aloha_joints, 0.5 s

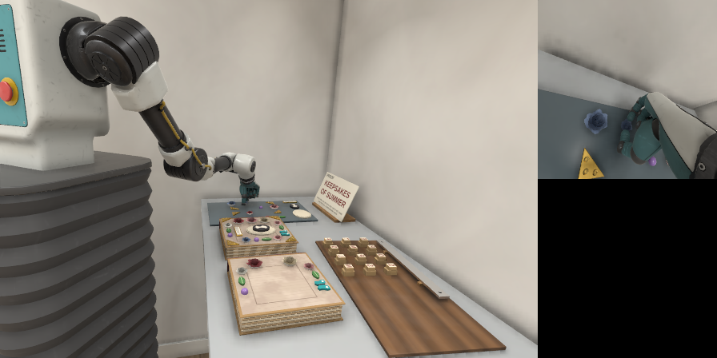R joints 37 -4 51 3 -52 -11, 640 -167 7, 0 0 -100, 98 20 0, 9, tips 17 29 107, 18 63 108, 7 44 65, -10 41 58, -22 40 53. Torso joints 462. Base. Camera -429 -637 398, 92 32 -23, 34 -94 5
[0.653, -0.077, 0.885, 0.054, -0.902, -0.189, 0.09, 0.017, 0.029, 0.107, 0.018, 0.063, 0.108, 0.007, 0.044, 0.065, -0.010, 0.041, 0.058, -0.022, 0.040, 0.053, 0.462, 0.000, 0.000, 0.000]

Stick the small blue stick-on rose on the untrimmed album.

[0.600, -0.061, 1.137, 0.099, -1.105, -0.254, 0.00, 0.017, 0.035, 0.104, 0.019, 0.057, 0.105, 0.007, 0.045, 0.063, -0.010, 0.042, 0.056, -0.022, 0.042, 0.051, 0.462, 0.000, 0.000, 0.000]
